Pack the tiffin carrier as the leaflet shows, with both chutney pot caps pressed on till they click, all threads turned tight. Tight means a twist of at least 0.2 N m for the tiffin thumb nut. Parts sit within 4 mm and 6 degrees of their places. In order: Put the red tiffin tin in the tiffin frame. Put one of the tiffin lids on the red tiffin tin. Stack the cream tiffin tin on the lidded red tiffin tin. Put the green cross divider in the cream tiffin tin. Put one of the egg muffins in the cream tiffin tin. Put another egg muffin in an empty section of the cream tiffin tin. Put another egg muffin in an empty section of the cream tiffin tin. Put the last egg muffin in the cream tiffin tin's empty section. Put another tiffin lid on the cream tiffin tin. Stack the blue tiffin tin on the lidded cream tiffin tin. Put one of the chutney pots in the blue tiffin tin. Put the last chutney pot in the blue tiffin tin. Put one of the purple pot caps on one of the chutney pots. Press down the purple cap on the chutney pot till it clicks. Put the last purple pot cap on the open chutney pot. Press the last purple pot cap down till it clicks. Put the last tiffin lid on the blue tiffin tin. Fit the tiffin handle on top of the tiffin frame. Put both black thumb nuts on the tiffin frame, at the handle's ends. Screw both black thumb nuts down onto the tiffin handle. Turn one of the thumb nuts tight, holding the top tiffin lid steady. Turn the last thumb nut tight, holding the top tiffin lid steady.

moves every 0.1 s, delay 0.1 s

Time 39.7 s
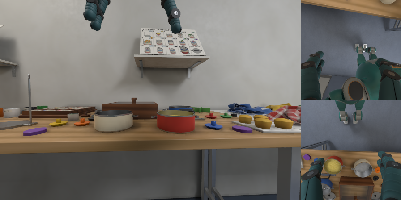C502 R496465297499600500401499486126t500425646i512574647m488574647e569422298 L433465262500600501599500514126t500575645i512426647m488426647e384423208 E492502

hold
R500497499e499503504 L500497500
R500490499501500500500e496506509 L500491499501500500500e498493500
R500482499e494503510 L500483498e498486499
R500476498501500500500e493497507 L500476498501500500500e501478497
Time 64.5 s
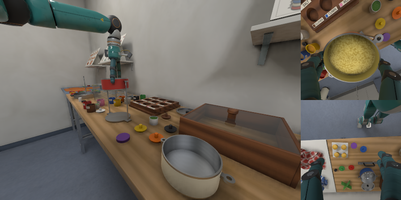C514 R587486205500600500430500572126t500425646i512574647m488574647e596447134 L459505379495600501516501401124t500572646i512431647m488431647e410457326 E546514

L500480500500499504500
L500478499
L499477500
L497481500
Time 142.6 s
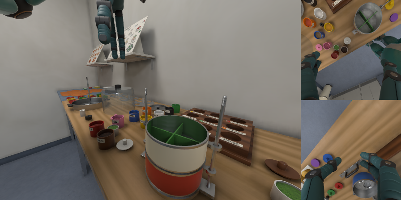C514 R627524185499600496495504600046t500468646i512531647m488531647e591454123 L482486313500600500516500401126t500582642i512419643m488419642e412453326 E546514

R533509459
R534510459499501500500
R534510460
R533510460499502499500
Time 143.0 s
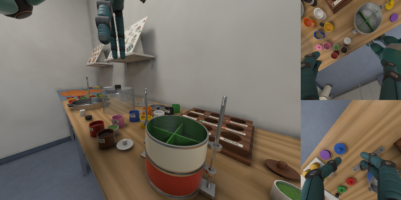C514 R642528167499600496498504600046t500468646i512531647m488531647e589453121 L482486313500600500516500401126t500582642i512419643m488419642e412453326 E546514

R533510459
R533510460499501499500
R532510462
R528508466499501500500
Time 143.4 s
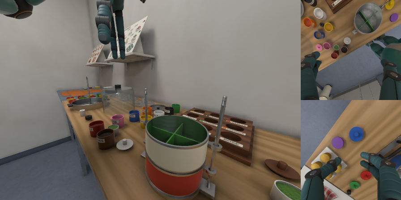C514 R657532149500600495500505600046t500468646i512531647m488531647e591457122 L482486313500600500516500401126t500582642i512419643m488419642e412453326 E546514

R523507472
R516505481499501499500
R510503488e506505506
R505501494e504501504
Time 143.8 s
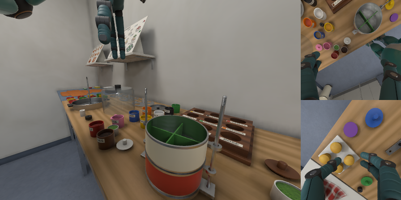C514 R667535137499600494501506600046t500468646i512531647m488531647e595463126 L482486313500600500516500401126t500582642i512419643m488419642e412453326 E546514

Re502498502
hold
hold
hold
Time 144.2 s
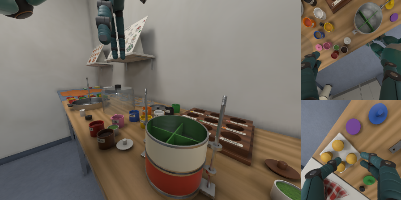C514 R668535135500600494501506600046t500468646i512531647m488531647e596463127 L482486313500600500516500401126t500582642i512419643m488419642e413452326 E546514

hold
hold
R503504500
R507509499
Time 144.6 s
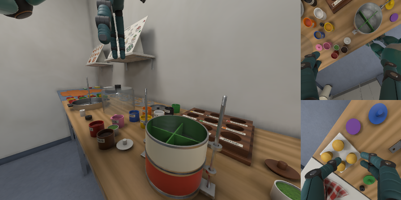C514 R669536135500600494501506600046t500468646i512531647m488531647e596463127 L482486313500600500516500401126t500582642i512419643m488419642e412453326 E546514

R509515499
R509520499
R506520499
R503516500
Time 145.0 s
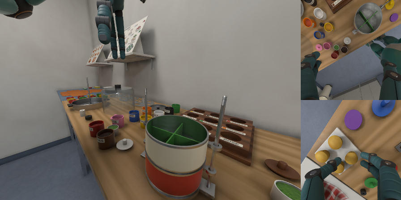C514 R672543135500600494501506600046t500468646i512531647m488531647e599468130 L482486313500600500516500401126t500582642i512419643m488419642e412453326 E546514

R501511500
R499509500
hold
hold
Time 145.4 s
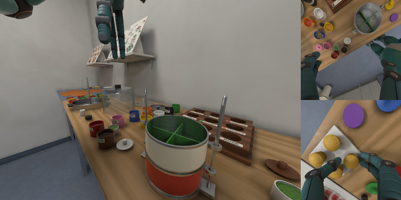C514 R672547135500600494501506600046t500468646i512531647m488531647e600471132 L482486313500600500516500401126t500582642i512419643m488419642e412453326 E546514

hold
Rt500504500i500495500m500496500
Rt500505500m500495500
Rt500505500i500494500m500495500
Rt500505500i500494500m500495500
Rt500502500i500498500m500498500
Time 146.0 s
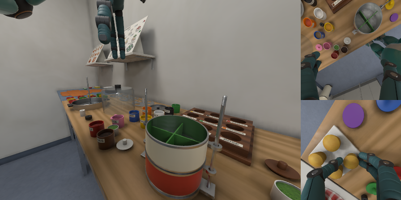C514 R672547135500600494501506600037t500472646i512526647m488527647e600471132 L482486313500600500516500401126t500582642i512419643m488419642e412453326 E546514

Rt500503499i500499499m500498499
Rt500505499i500498499m500496499
R500496500
R500490501m500495499
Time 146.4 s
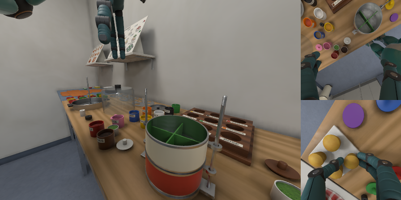C514 R672547135500600494501506600033t500475645i512523646m488526647e600471132 L482486313500600500516500401126t500582642i512419643m488419642e412453326 E546514

R497484504t500502499
R492481508500499500500
R483482517500498500500
R475484526500498500500
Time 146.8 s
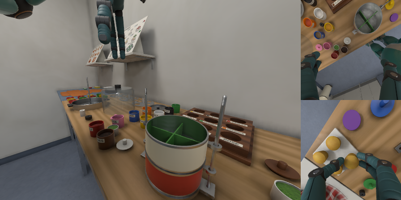C514 R671541136500600494501506600031t500475645i512522646m488526647e598467129 L482486313500600500516500401126t500582642i512419643m488419642e412453326 E546514

R469485532500497500500
R466485536500497501500
R464486538501497501500
R463488538501497501500
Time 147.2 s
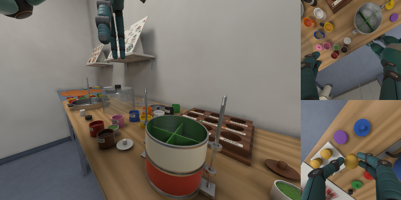C514 R658534150501600493497507600031t500475645i512522646m488525647e592458123 L482486313500600500516500401126t500582642i512419643m488419642e413453326 E546514

R464488538500497501500
R464488538500497501500
R464488538501497501500
R464488537
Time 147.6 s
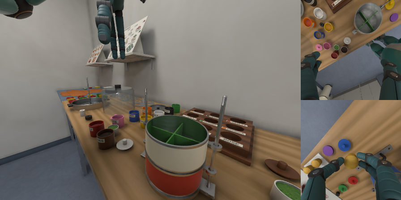C514 R642529166501600493492507599031t500475645i512522646m488525647e589453120 L482486313500600500516500401126t500582642i512419643m488419642e413453326 E546514

R464488538500498501500
R464489538500497501500
R464489538501497500500
R464488538501497500500
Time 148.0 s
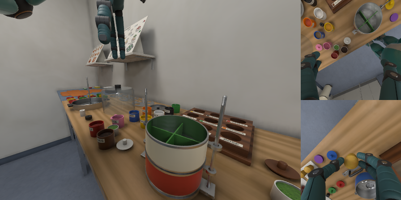C514 R626524183501600493488507599031t500475645i512522646m488525646e590453122 L482486313500600500516500401126t500582642i512419643m488419642e413453326 E546514

R464488538500498501500e515505518
R464489538500498501500e518508524
R465488538500497500500e519510526
R464490537500497501500e520511532
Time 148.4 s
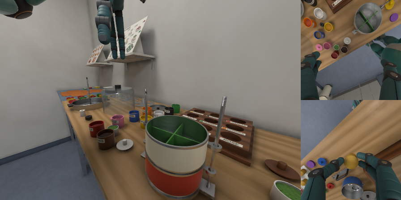C514 R610518200502600494485506599031t500475645i512522646m488525646e596456130 L482486313500600500516500401126t500582642i512419643m488419642e412453326 E546514

R464487538e519508537
R464490538500498501500e519508543
R464489538500497500500
R464489538500497500500
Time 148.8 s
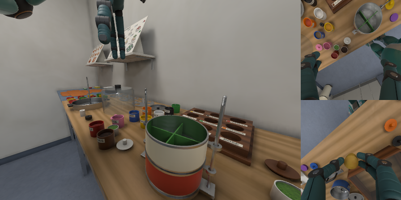C514 R594514216501600494481506598031t500475645i512522646m488525646e605460146 L482486313500600500516500401126t500582642i512419643m488419642e413452326 E546514

R464488538500497500500
R464489537
R464489537501498501500
R464489538501497501500
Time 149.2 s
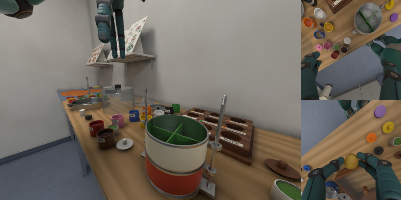C514 R578508233502600494477507597031t500475645i512522646m488525646e609461170 L482486313500600500516500401126t500582642i512419643m488419642e413452326 E546514

R464489538500497500500e490491555
R464489538500498500500e485487553
R464489538501498500500e481480547
R465489537501497500500e478480545
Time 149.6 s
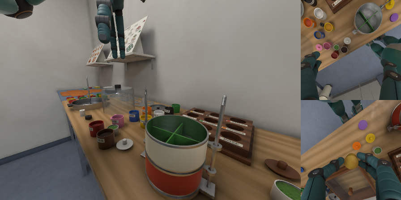C514 R562503249502600494473507596031t500475645i512522646m488524646e605458194 L482486313500600500516500401126t500582642i512419643m488419642e413452326 E546514

R465488537500497500500e475485545
R466490536500498500500
R470491532501498500500
R475492526
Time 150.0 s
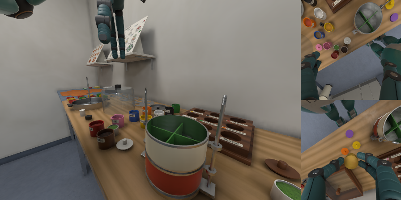C514 R546499266502600493470507595031t500475645i512522646m488524646e594451214 L482486313500600500516500401126t500582642i512419643m488419642e413452326 E546514

R483494518501499500500
R489497511
R495499505
hold
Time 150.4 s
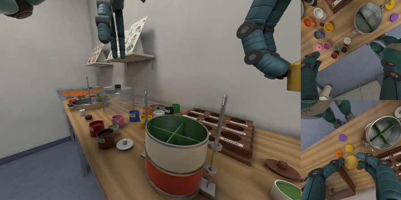C514 R538496274502600494468507595031t500475645i512522646m488524646e587449224 L482486313500600500516500401126t500582642i512419643m488419642e413452326 E546514

hold
hold
B498504500
B496511500
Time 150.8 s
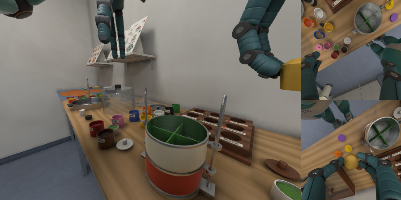C514 R538496275502600494468506595031t500475645i512522646m488524646e586449224 L482486313500600500516500401126t500582642i512419643m488419642e413452326 E546514

B493518499
B490524499
B488529499
B487532499
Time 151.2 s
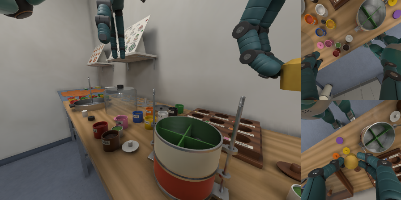C514 R538496275502600494468506595031t500475645i512522646m488524646e586449224 L482486313500600500516500401126t500582642i512419643m488419642e412452326 E546514

B487533499
B487531500
B488528500
B490524499
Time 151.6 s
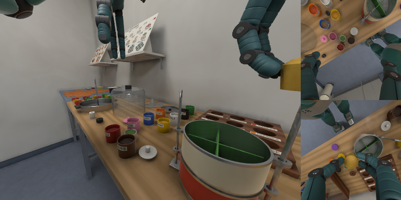C514 R538496275502600494468506595031t500475645i512522646m488524646e587449224 L482486313500600500516500401126t500582642i512419643m488419642e413452326 E546514

B493518499
B496510500
R502500500
hold
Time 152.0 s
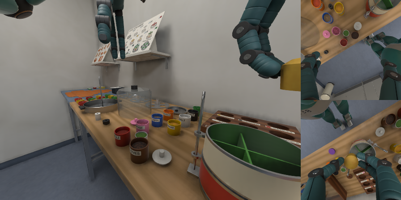C514 R538496275503600494468506595031t500475645i512522646m488524646e587449223 L482486313500600500516500401126t500582642i512419643m488419642e413452326 E546514

hold
hold
hold
hold
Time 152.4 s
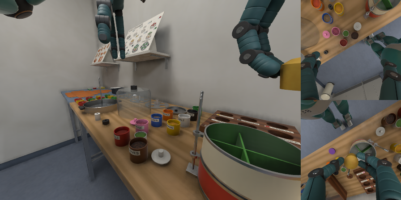C514 R538496275502600494468506595031t500475645i512522646m488524646e586449224 L482486313500600500516500401126t500582642i512419643m488419642e412452326 E546514

hold
R503504502
R506509506
R510516511
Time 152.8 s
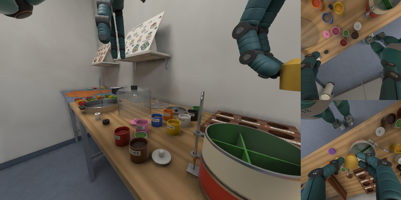C514 R538497275502600494468506595031t500475645i512522646m488524646e586450224 L482486313500600500516500401126t500582642i512419643m488419642e412452326 E546514

R513521515
R517527518
R519530520
R518528517
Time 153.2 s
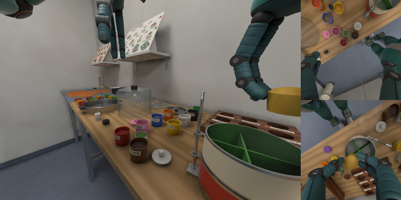C514 R544505281502600494468506595031t500475645i512522646m488524646e587456225 L482486313500600500516500401126t500582642i512419643m488419642e413452326 E546514

R515522514501499500500
R511515510
R507510506
R503505503
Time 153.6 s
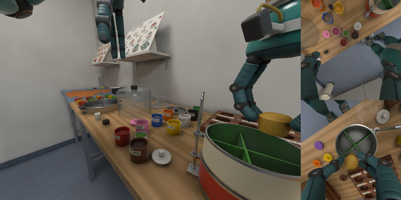C514 R551516288502600494468506594031t500475645i512522646m488524646e587462227 L482486313500600500516500401126t500582642i512419643m488419642e413452326 E546514

hold
hold
hold
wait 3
R502503500
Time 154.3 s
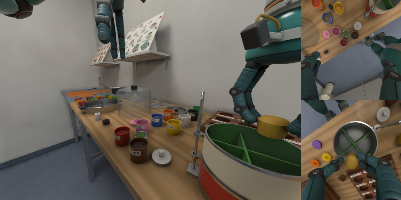C514 R551517288502600495468506594031t500475645i512522646m488524646e587463227 L482486313500600500516500401126t500582642i512419643m488419642e413452326 E546514

R502508500500500501500
R501514500
R501517499
R500516499
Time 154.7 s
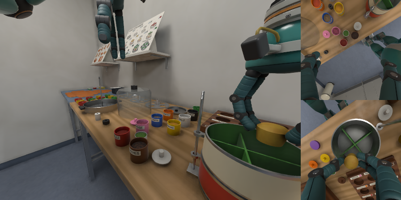C514 R552521288501600494468506594031t500475645i512522646m488524646e588465227 L482486313500600500516500401126t500582642i512419643m488419642e412452326 E546514

R499513500
R499510500
R500507500
hold
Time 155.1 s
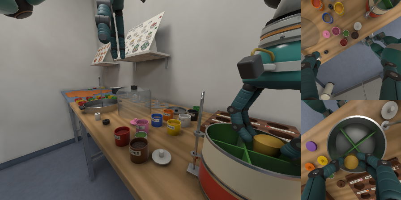C514 R552527288501600495468506594031t500475645i512522646m488524646e588468227 L482486313500600500516500401126t500582642i512419643m488419642e413452326 E546514

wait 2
Rt500501500m500498500
Rt500501500m500499500
Rt500498500i500502500m500502500
Rt500498500
hold
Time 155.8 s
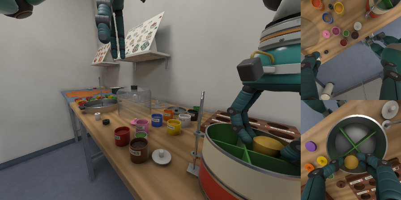C514 R552527288501600495468505594033t500474645i512522646m488526647e588469227 L482486313500600500516500401126t500582642i512419643m488419642e413452326 E546514

hold
R500498500i500501500e499495501
R500494500
R500486500i500502500
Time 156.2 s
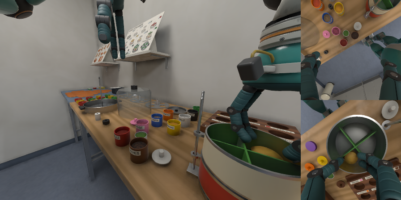C514 R552526288501600495468506594035t500473645i512524646m488526647e588468227 L482486313500600500516500401126t500582642i512419643m488419642e413452326 E546514

R500478500t500499500i500502501
R500470501i500502501
R500463500501500500500
R501460500503501501500i500501500
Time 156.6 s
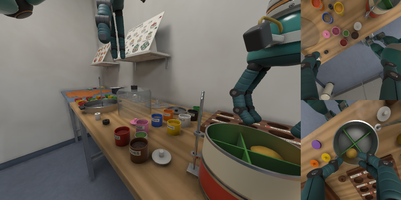C514 R552515288501600495467505594037t500473645i512526647m488526647e588463226 L482486313500600500516500401126t500582642i512419643m488419642e413452326 E546514

R501463500503501501500
R500472500502500501500
R500481500
R500489500501500500500
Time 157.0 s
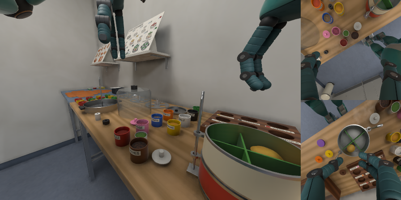C514 R552501288500600499468501595037t500472645i512527647m488526647e588456225 L482486313500600500516500401126t500582642i512419643m488419642e413452326 E546514

hold
hold
hold
hold
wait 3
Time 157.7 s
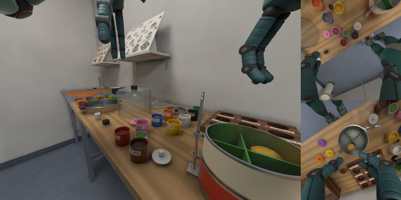C514 R552499288500600500468500595037t500472645i512527647m488526647e588454224 L482486313500600500516500401126t500582642i512419643m488419642e413452326 E546514

R500500500500502500500t500504500i500495500m500495500e500496499
R501501500500505500500
R501501499500508499500t500504500i500495500m500495500
R502501499500511499500t500501500i500499500m500499500
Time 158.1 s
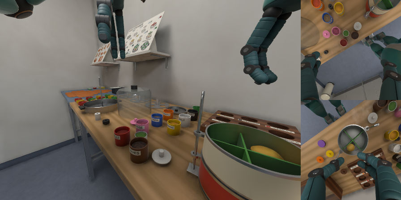C514 R552499288500600500473500596030t500476645i512523647m488523647e588453224 L482486313500600500516500401126t500582642i512419643m488419642e413452326 E546514

R502501500500515499500t500506499i500495499m500496499
R502502500501517499500t500502500i500498500m500498500
R502502499501518498500t500505499i500495499m500495499
R502501499501518498500t500499500i500501500m500501500
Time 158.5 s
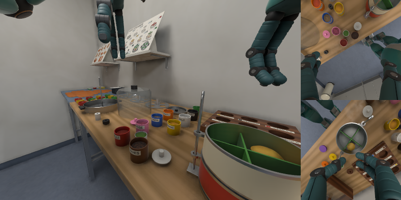C514 R553500288502600500495500600023t500479645i512519646m488519646e588453224 L482486313500600500516500401126t500582642i512419643m488419642e413452326 E546514

R502501499501518499500t500499501m500501501
R502502499501518499500i500502501
R503502499501518499500
R503501499501518499500
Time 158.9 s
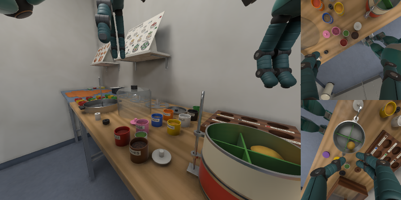C514 R554501288504600501523498597024t500479646i512520647m488520647e588452223 L482486313500600500516500401126t500582642i512419643m488419642e413452326 E546514

R502502499501518499500e499495498
R502502499501518499500
R502501500501518499500
R502503499501518499500
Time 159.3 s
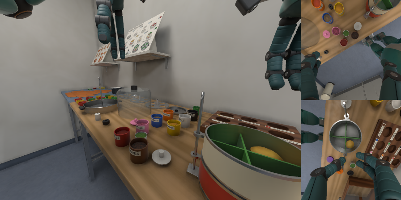C514 R555502287506600501549496587024t500479646i512520647m488520647e588451222 L482486313500600500516500401126t500582642i512419643m488419642e412453326 E546514

R502502499502518498500
R502502499502518498500
R502502499502518499500
R502502499502518499500
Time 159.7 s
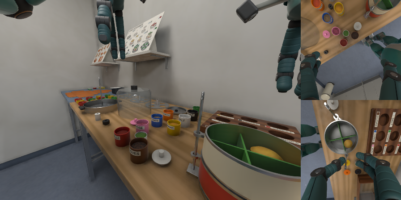C514 R556503287508600501571493570024t500479646i512520647m488520647e588450222 L482486313500600500516500401126t500582642i512419643m488419642e413453326 E546514

R502502500501518499500
R502501500501518499500
R502501499502518499500e500495498
R502502499503517499500
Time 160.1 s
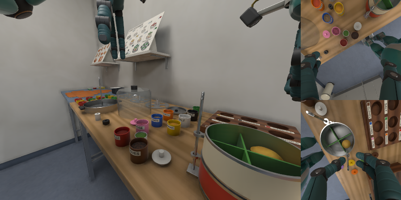C514 R557503287510600501587491548024t500479646i512520647m488520647e588450222 L482486313500600500516500401126t500582642i512419643m488419642e412453326 E546514

R502502499502517499500
R503502499502516499500
R502502500502514499500
R501503500501511499500
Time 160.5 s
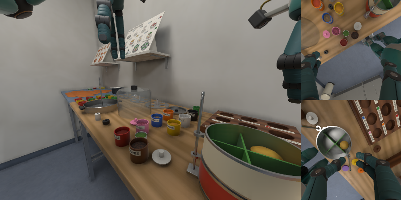C514 R558504286511599502596488524024t500479646i512520647m488520647e589448221 L482486313500600500516500401126t500582642i512419643m488419642e413452326 E546514

R500508499501506500500
R500515499501503500500
R500525500
R500530500
